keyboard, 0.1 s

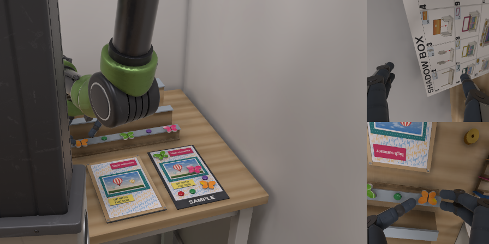R -236 689 1030, 0 100 0, -82 0 -57, 40, tips 0 -29 129, 12 29 131, -12 28 130. L -710 455 1053, -31 71 63, 1 66 -75, 126, tips 0 75 145, 12 -74 147, -12 -74 147. Camera 740, 3 51 86, 100 -5 0

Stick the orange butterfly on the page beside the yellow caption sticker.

R> a1 f4 w2 x1
